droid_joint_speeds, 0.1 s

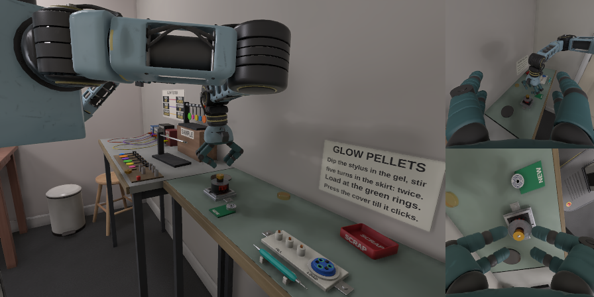R joints 88 54 -98 114 -101 80 96, 448 -196 102, 9 -2 -100, -83 55 -9, 30, tips 19 -23 109, 19 23 109, -19 23 109, -19 -23 109. L joints 26 37 -2 124 -76 67 -122, 443 92 381, 25 -96 -13, -97 -25 -4, 112, tips 19 66 131, 19 -66 131, -19 -66 131, -19 66 131. Torso joints 741. Base. Camera -57 -646 316, 73 64 -22, 66 -75 2

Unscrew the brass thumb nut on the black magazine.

[-0.21, -0.14, 0.10, -0.26, 0.10, -0.03, 1.31, 0.73, 0.000, 0.000, 0.000, 0.000, 0.000, 0.000, 0.000, 0.000, 0.000, 0.000, 0.000, 0.000, 0.00, 0.00, 0.00, 0.00, 0.00, 0.00, 0.00, 0.00, 0.000, 0.000, 0.000, 0.000, 0.000, 0.000, 0.000, 0.000, 0.000, 0.000, 0.000, 0.000, 0.000, 0.000, 0.000, 0.00]
